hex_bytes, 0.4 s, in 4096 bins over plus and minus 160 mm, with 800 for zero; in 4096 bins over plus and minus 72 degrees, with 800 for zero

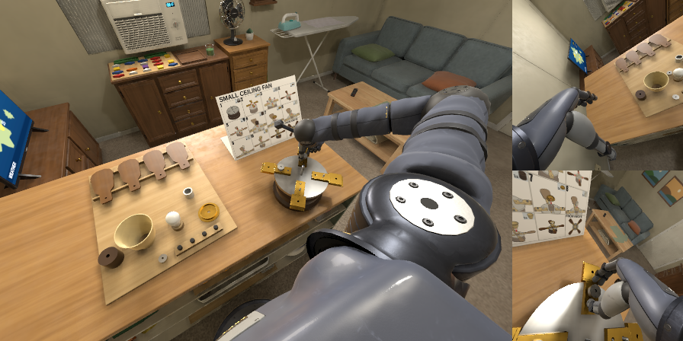R 194 575 559, 0 100 0, 55 0 84, 35, tips 15 22 124, 24 71 125, 7 72 125, -10 40 66, -22 39 59. L -466 283 -36, 0 100 0, 64 0 -77, 96, tips 15 12 123, 21 -106 124, 4 -106 125, -13 -107 122, -28 -104 102. Base. Head -40 50. Camera 715, 0 77 64, 100 0 0

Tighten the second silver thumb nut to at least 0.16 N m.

7F57F97FD8007FB7B6C658018268008007E48008007BA800800800800800800800800800800800800800000800800800800800800800800800800800800800800800800800800800800
